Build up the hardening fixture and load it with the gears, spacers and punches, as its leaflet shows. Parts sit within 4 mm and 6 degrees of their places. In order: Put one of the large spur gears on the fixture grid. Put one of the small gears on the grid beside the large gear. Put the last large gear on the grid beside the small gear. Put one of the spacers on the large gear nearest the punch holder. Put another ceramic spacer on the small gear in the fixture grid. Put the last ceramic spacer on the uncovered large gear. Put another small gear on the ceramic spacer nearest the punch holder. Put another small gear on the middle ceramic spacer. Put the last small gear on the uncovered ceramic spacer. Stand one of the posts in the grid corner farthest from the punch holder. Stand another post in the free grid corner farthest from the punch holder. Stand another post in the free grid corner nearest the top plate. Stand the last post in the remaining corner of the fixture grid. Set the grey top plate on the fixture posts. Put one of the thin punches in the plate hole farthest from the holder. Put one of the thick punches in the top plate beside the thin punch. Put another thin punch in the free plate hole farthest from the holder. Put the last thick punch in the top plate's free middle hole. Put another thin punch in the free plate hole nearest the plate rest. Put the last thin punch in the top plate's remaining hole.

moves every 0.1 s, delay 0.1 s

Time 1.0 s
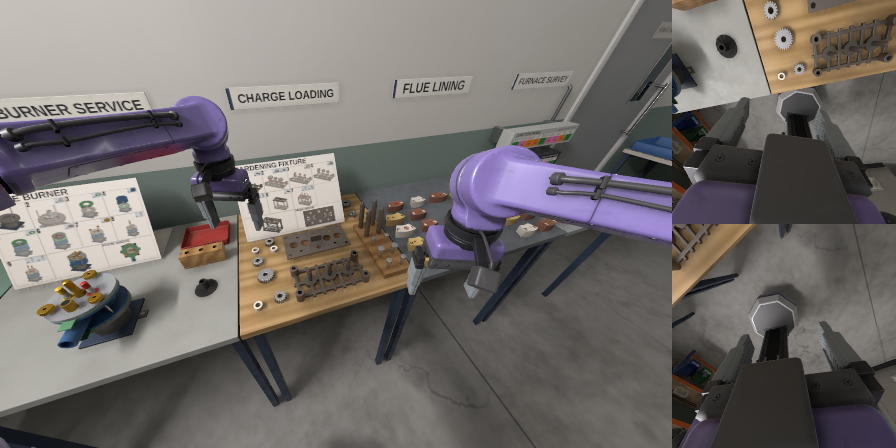C539 R550586312500600500600500494094e613529258 L445580352500600500600500493094e407524277

hold
B501500494
B502500480
R501500500 B504500462
L503500501 B505500446
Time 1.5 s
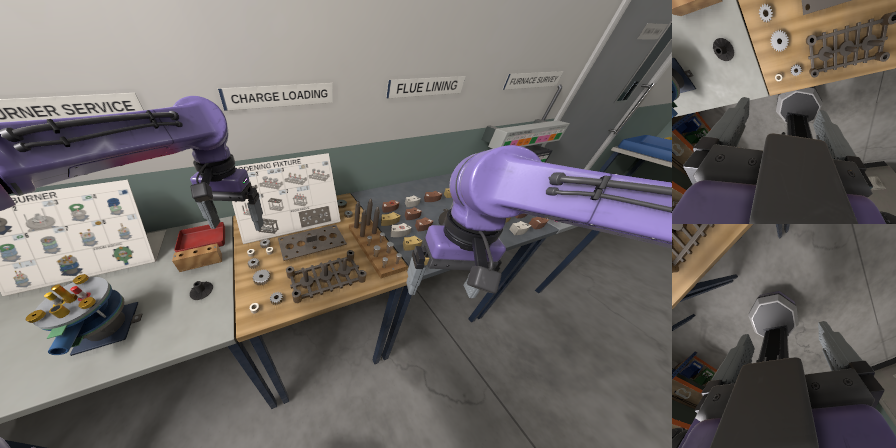C539 R550585313500600500600500494094e613529259 L445581352500600500600500493094e407524276

B506500438
B506500437
R501500499 B506500445
B504500458
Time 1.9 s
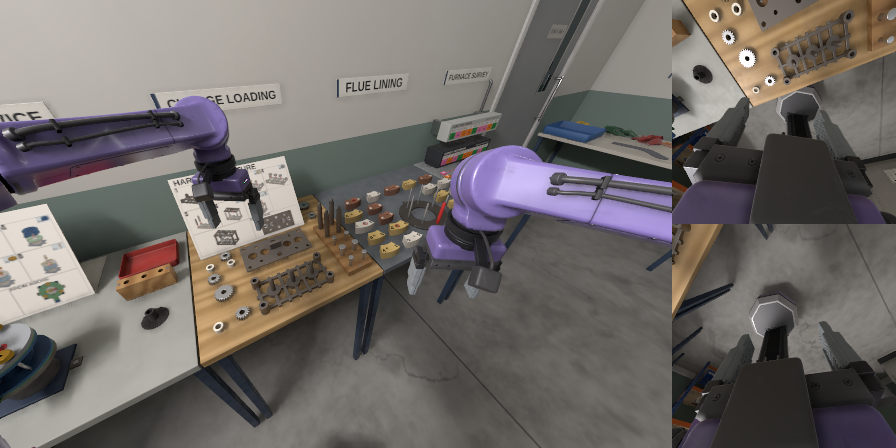C539 R550586312500600500600500494094e612529259 L445581352500600500600500493094e405523275

B502500477
R498499500 B504500493
R497499500 L497500499 B513500501
B526500502
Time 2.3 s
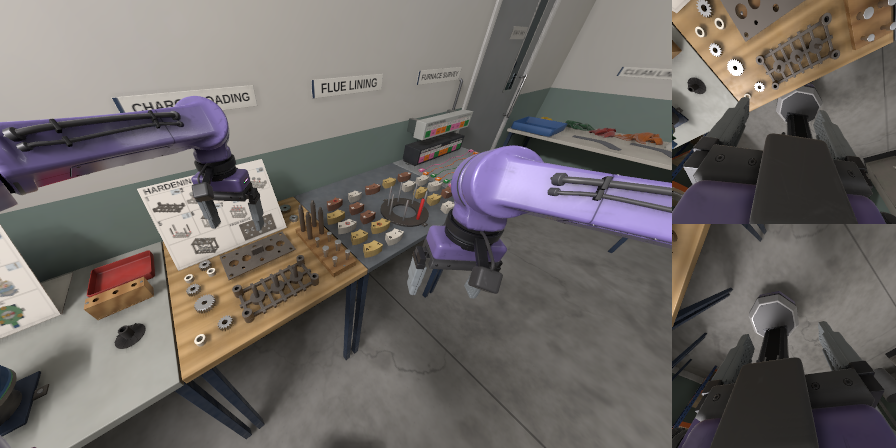C539 R550585313500600501600500494094e613529258 L446580353500600500600500493094e407524278

L499502504 B540500501
B551500500
B558500500
B561500500
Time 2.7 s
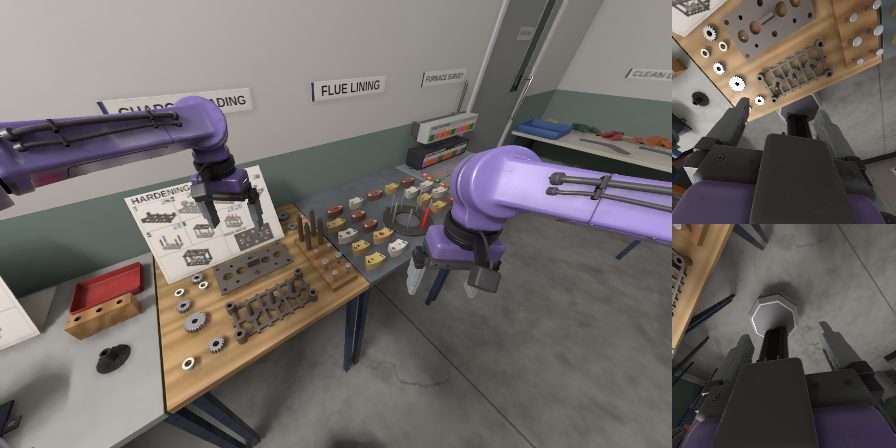C539 R549586313500600500600500494094e613529255 L445580352500600500600500493094e407524274

B561500499
B558500499
B552500500
B543500500
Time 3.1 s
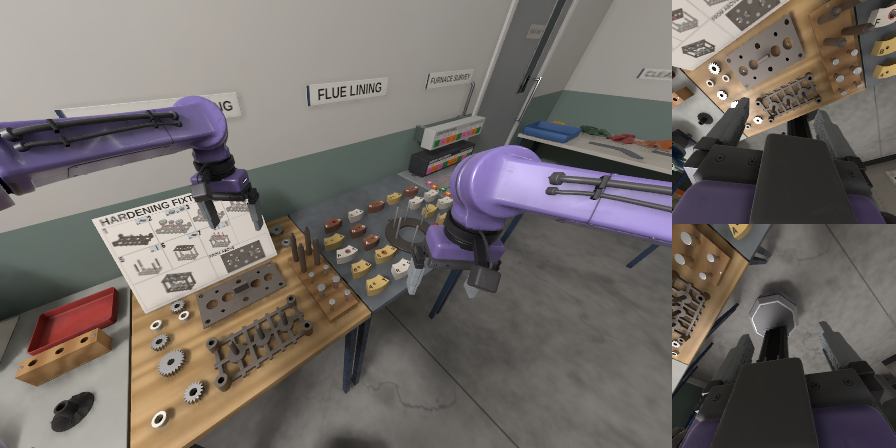C539 R549586312500600500600500494094e613529255 L445581352500600500600500493094e407523274

B531500500
B516500500
B505500503
L500497494 B501500512
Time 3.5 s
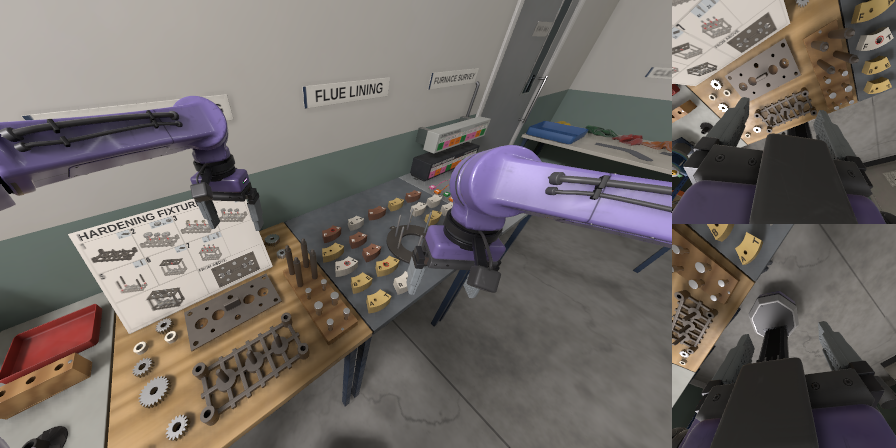C539 R549586312500600500600500494094e613529256 L445581352500600499600500493094e407523276

B501500525
L499501501 B503500538
B505500549
L497501502 B507500559
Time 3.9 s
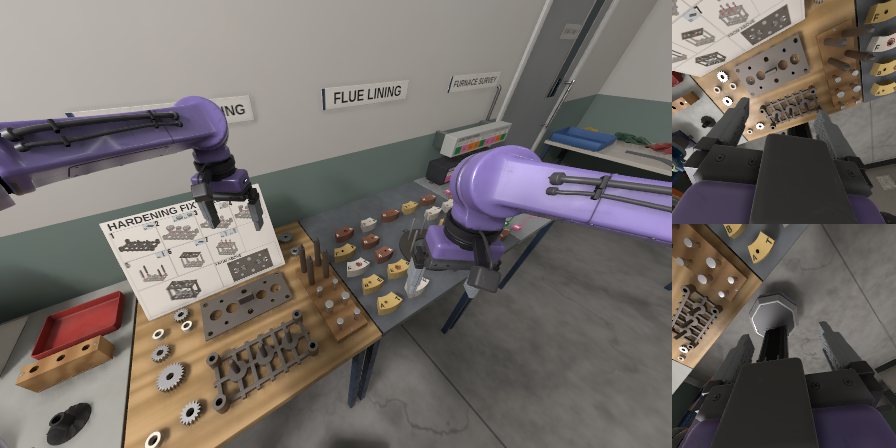C539 R549585313500600501600500494094e613529258 L445580352500600500600500493094e407524278

R498500500 B507500567
L498499498 B507500573
B507500576
B508500577
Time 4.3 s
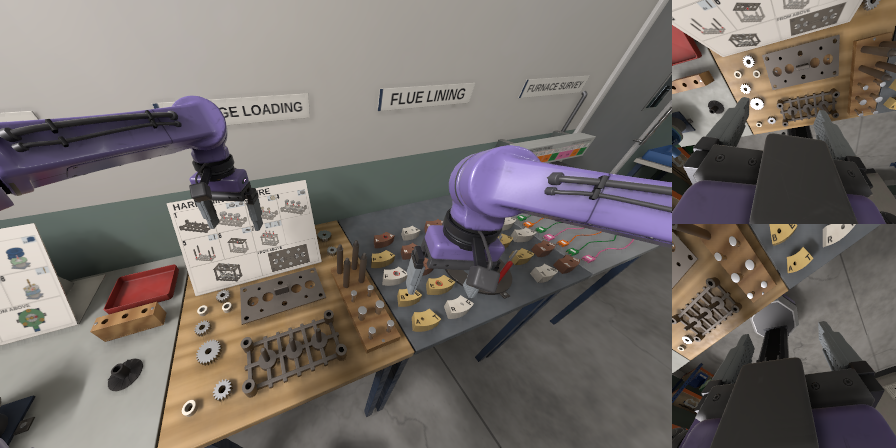C539 R549586313500600500600500494094e614529254 L445580352500600500600500493094e408524280

B508500577
R500500501 B507500574
B507500569
B506500561
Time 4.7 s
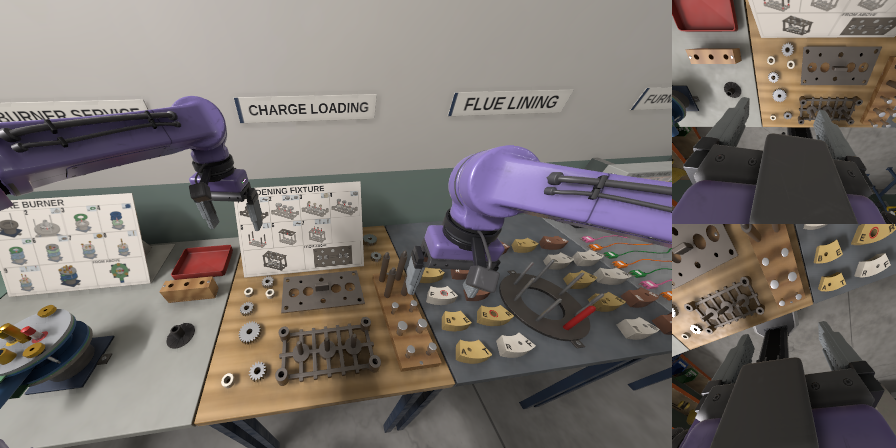C539 R549586313500600500600500494094e614529254 L445581352500600500600500493094e408524279

B505500552
R501500499 B504500541
L502499500 B503500529
R502500499 B502500516
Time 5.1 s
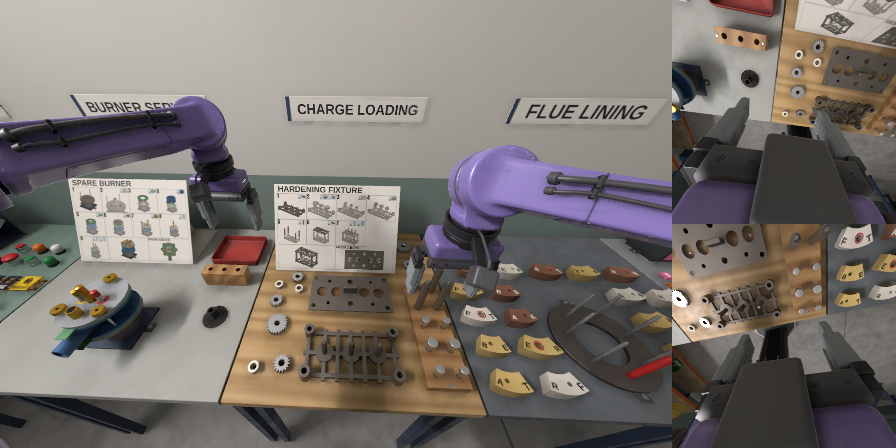C539 R549586313500600500600500494094e614529257 L445581352500600500600500493094e408524278

R502500499 L503500500
hold
hold
hold
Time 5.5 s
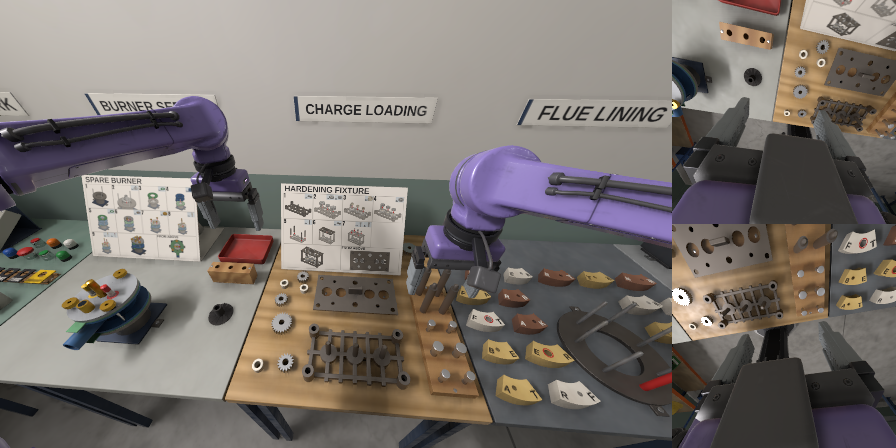C539 R549586313500600500600500494094e613529258 L445581352500600500600500493094e407523277

hold
hold
R510500503 L503504496
R523500506 L507511492500501500500
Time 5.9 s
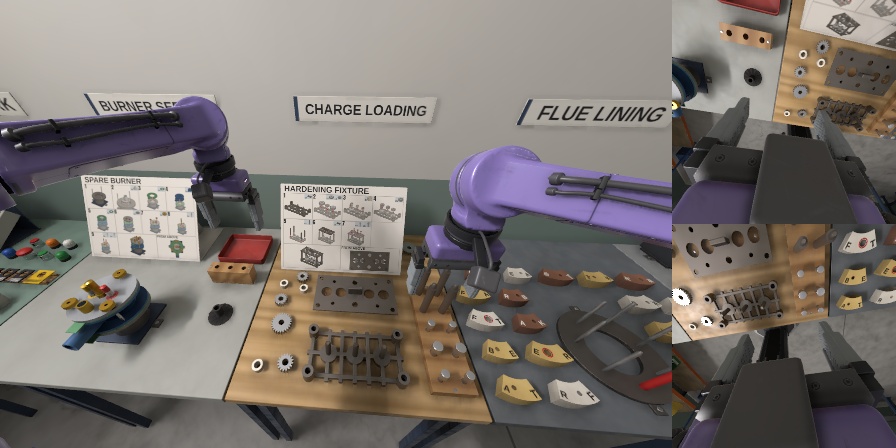C539 R550586313500600500600500494094e613529258 L445581352500600500600500493094e407523277

R539500510 L512525487500503500500
R549500513e521520488 L516539484500504500500
R555501515e522523488 L517549481500506500500
R556501515e520523489 L517554481500507500500
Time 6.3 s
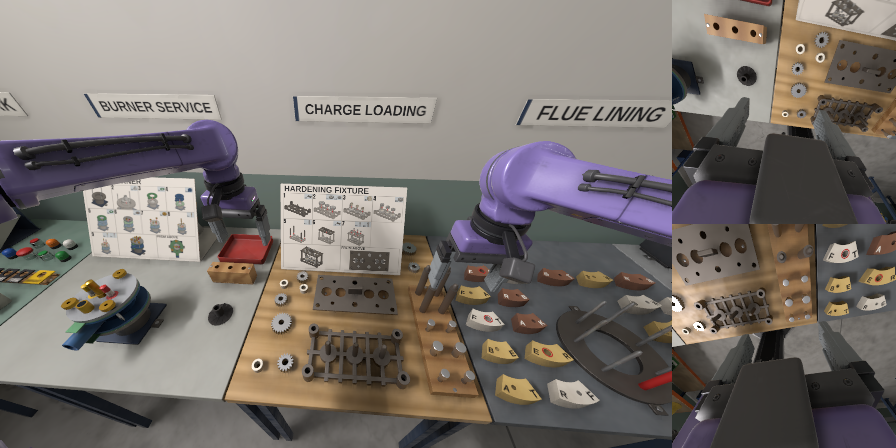C539 R563585316500600500600501494094e619533255 L450591348500600500599500490094e406524277

R553501514e516520490 L516555481500507500500
R547500512e512516492 L516556481500507500476
R535500509e508511495 L516556481500507499500
R523500506 L516556482500507499500e500515517
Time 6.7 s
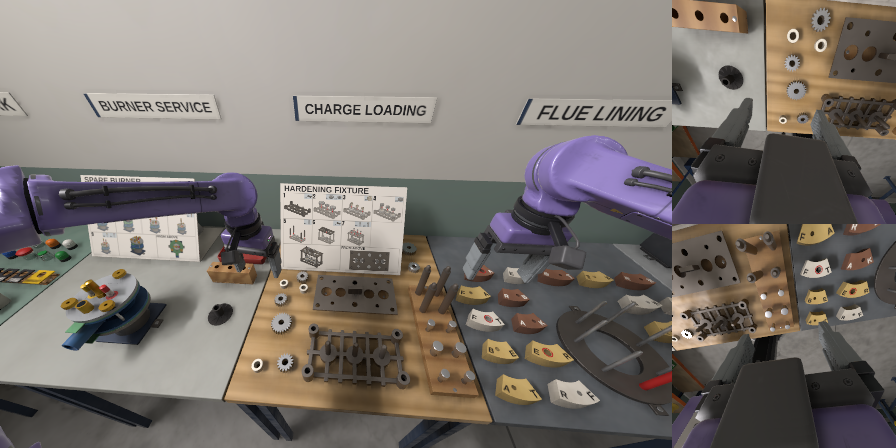C539 R581586321499600500600501494094e625541250 L456611341499600500598501481071e404528280

R513500504 L515557482500507499500e503516519
L514556483500507500500e507516520
R502499501 L512553485500507500500e509515520
L511547487500506500500e510515519
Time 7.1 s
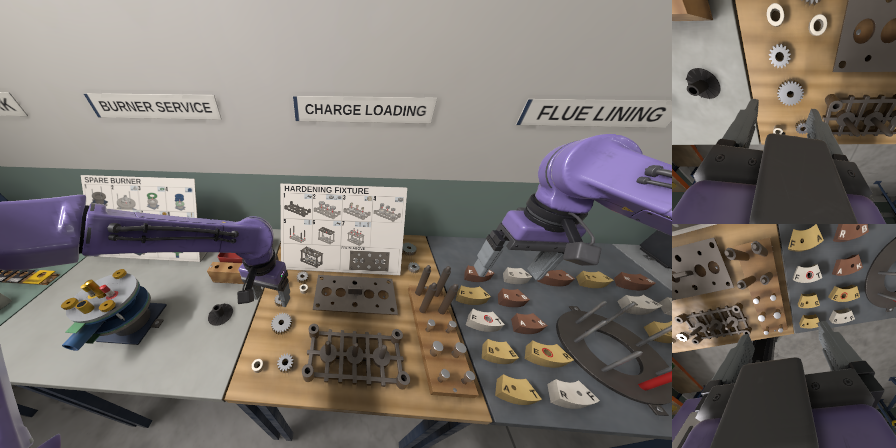C539 R586586323500600500600500494094e627543250 L461631335500600500596500473070e405533287

L508534491
R500500500 L504522494
L501511498
L500506499
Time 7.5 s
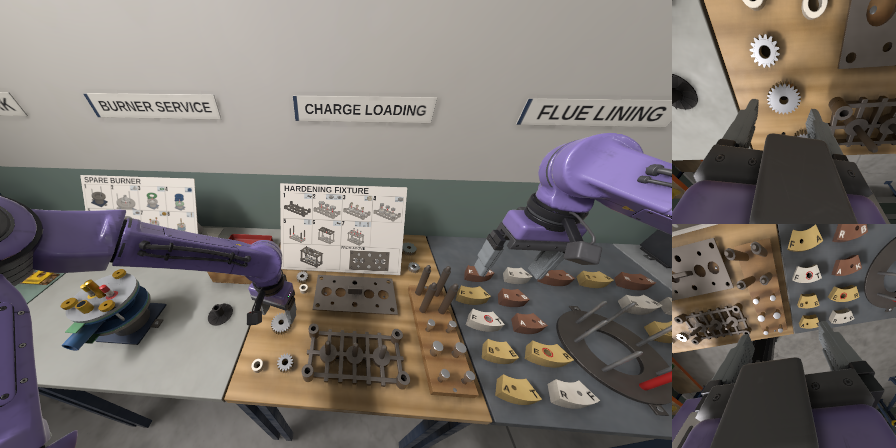C539 R586585323500600500600500494094e626543250 L463643332500600500595500469070e409537292

hold
hold
hold
L500511500
L500522500
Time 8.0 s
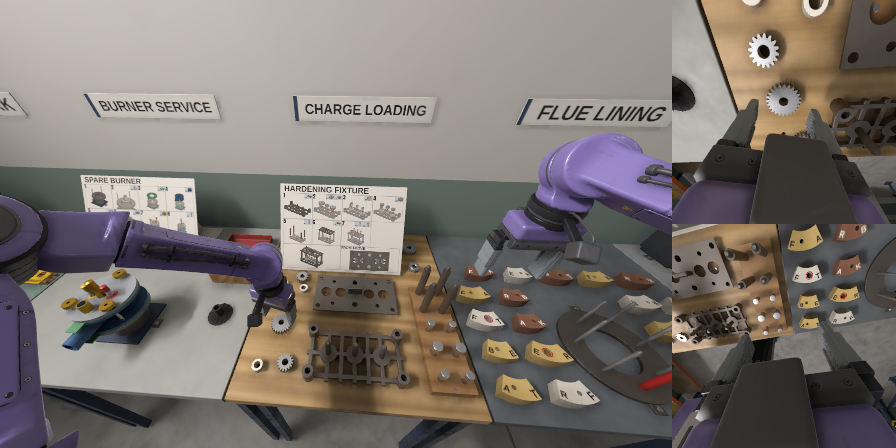C539 R586585323500600500600500494094e626543250 L464644331500600500595500469070e409538293

L500528500
L500526500
L500518500501500499500e501510507
L500511500
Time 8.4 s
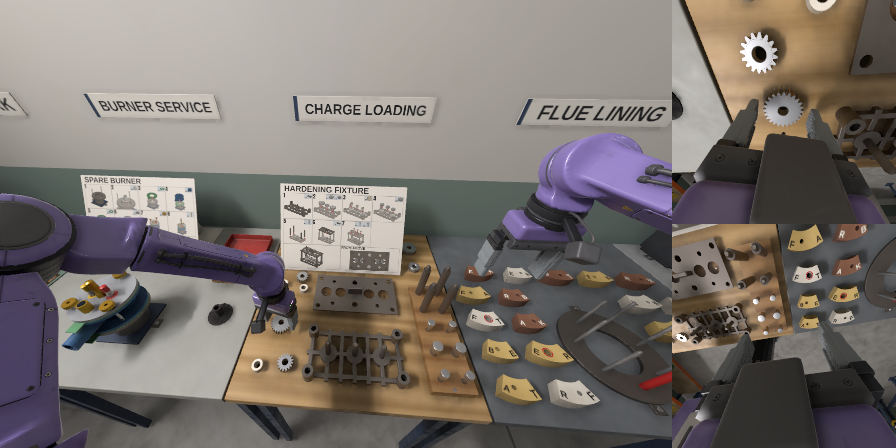C539 R586585323500600500600500494094e626543250 L464651332500600500595500469070e412541297

hold
hold
hold
L500500500500500500460
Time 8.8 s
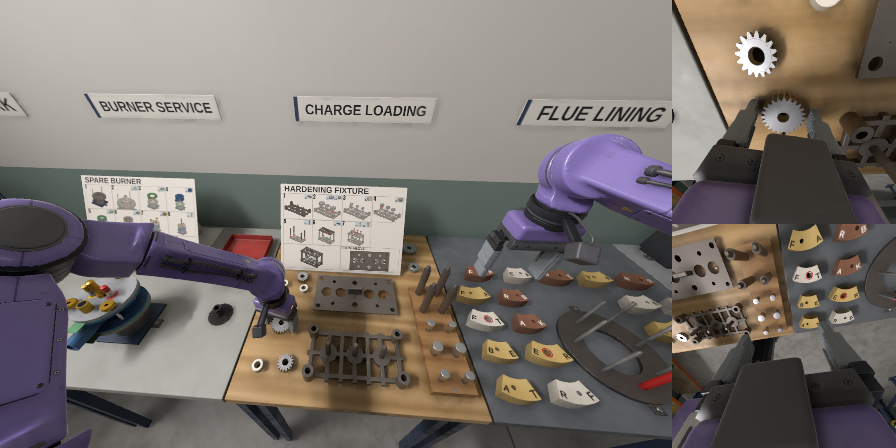C539 R586586323500600500600500494094e626543250 L464655332500600500595500469070e412543298

L500500500500500500460
L500500500500500500460
L500500500500500500490
L500500500500500500490
L500500500500500500490
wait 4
L503488498
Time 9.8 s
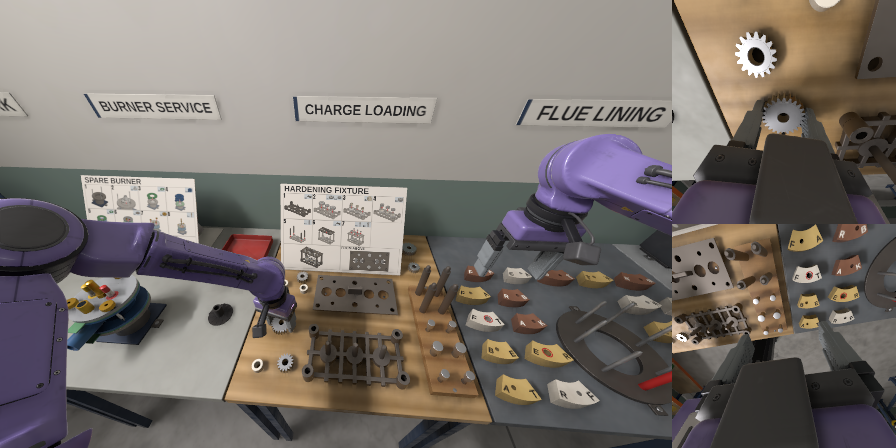C539 R586586323500600500600500494094e626543250 L464655332500600500595500469055e412543298

L509476497500501500500
L523465493500503500500
L537462488500504500500e516481495
L550465483500505500500e526483500
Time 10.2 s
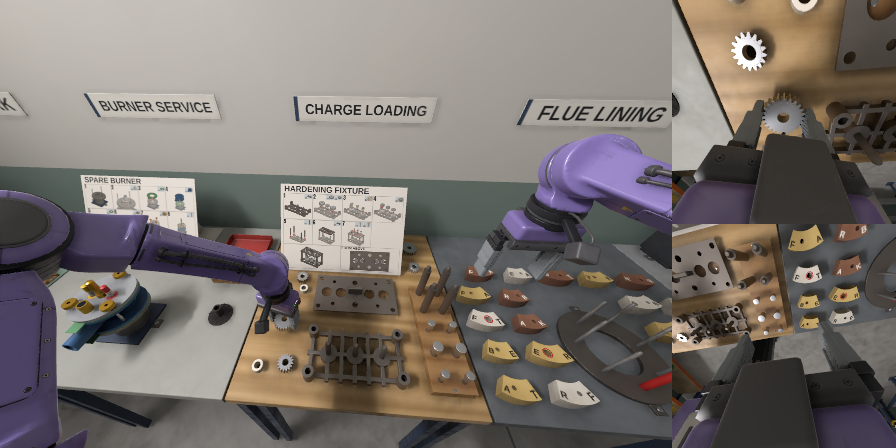C539 R586586323500600500600500494094e627543250 L469647330500600500594500467055e413539296

L556469481500506500500e533485502
L560475481500506500500e539487504
L561479480500506500500e542490505
L562482480499506500500e544494505
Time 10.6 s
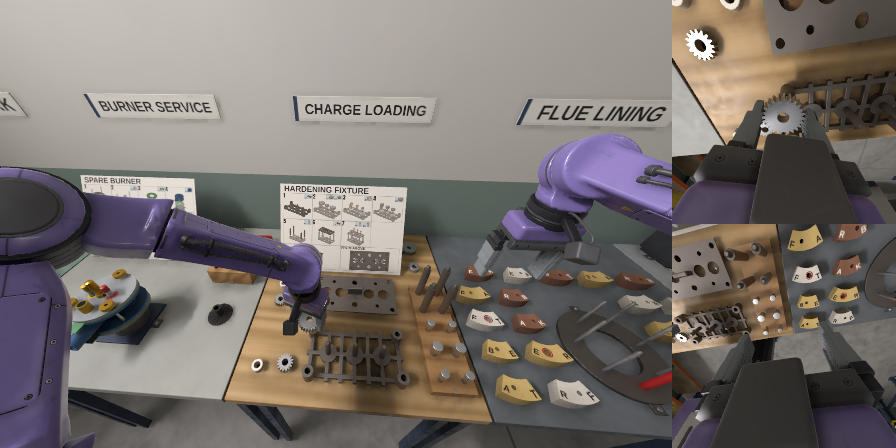C539 R586586323500600500600500494094e626543250 L488636324500600501592500461055e423533296

L562484479499506499500e546496503
L563487479500506499500e547500502
L563490479500506499500e549502501
L561495480500506500500e549506501
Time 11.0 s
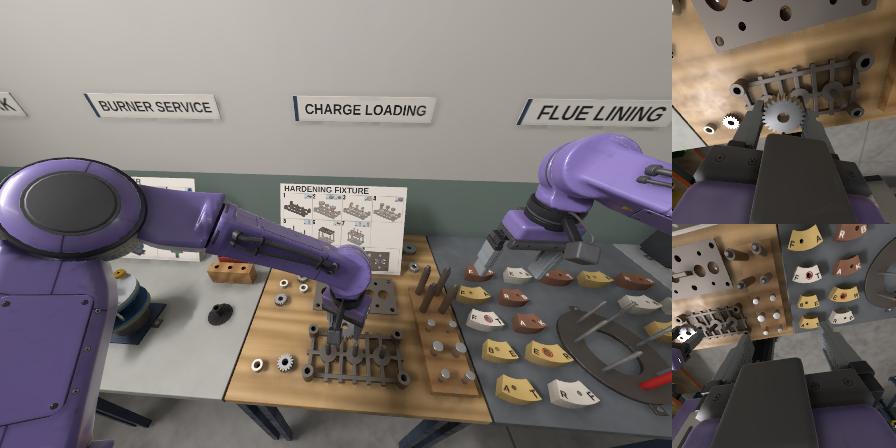C539 R586586323500600500600500494094e626543250 L511631316500600500589500454055e440531297

L556499482500505499500e546509500
L543504486e536510499
L528506492501502499500e524509500
L513506496e513506501
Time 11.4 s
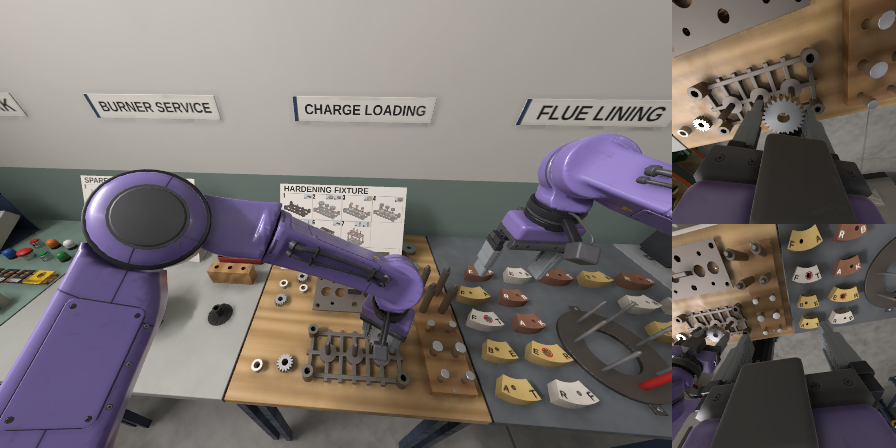C539 R586586323500600500600500494094e626543250 L529631310500600500586500449055e456534297

L504504499e506503501
L500502500
hold
hold
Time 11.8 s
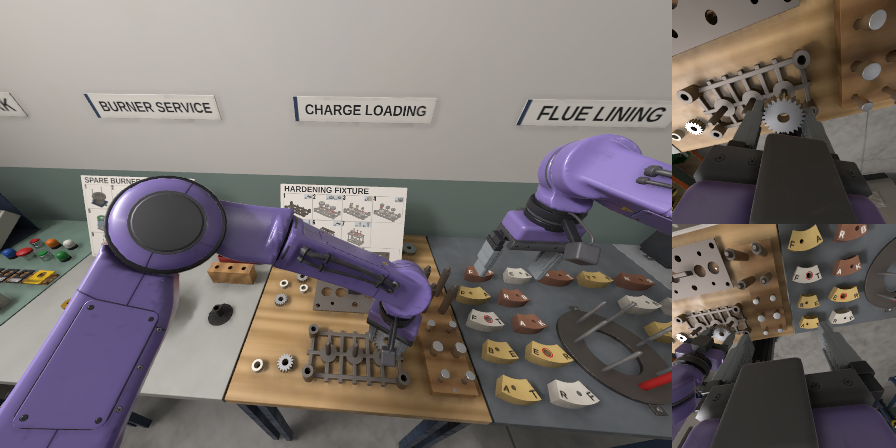C539 R586586323500600500600500494094e626543250 L531633309500600501586500448055e460536298

L500499500
hold
L500500500
L499507500
L499515500
L499519500
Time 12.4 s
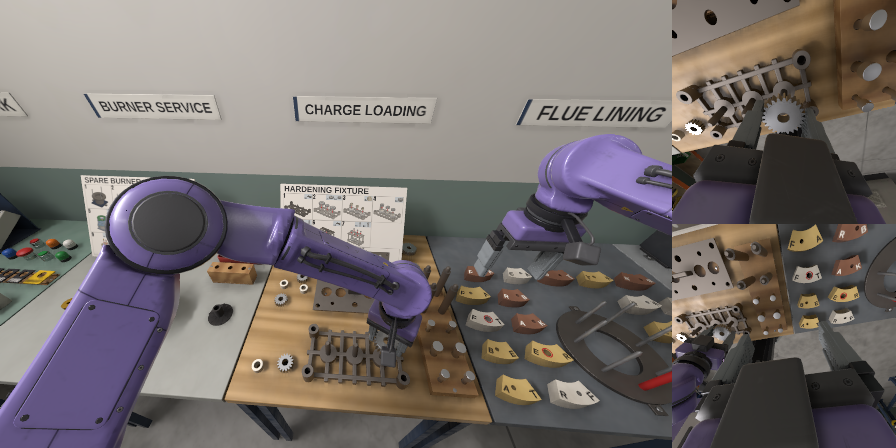C539 R586586323500600500600500494094e626543250 L531634310500600501586500448055e460536298

L500520500
L500523500
L500527499
L500527499e508516506
